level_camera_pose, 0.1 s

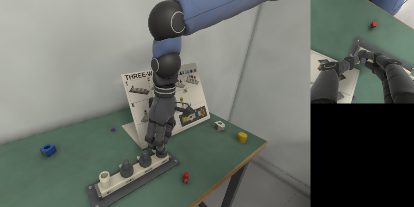R 32 354 411, 1 100 0, -53 0 -85, 17, tips 0 -21 176, 15 19 178, -15 19 178. Base. Camera 439, 1 45 89, 100 -2 0
R508588353501600500447500415017t500500500i500500500m500500500 B500500500

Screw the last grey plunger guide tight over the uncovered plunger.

R508588353500600500485500401017i500499499
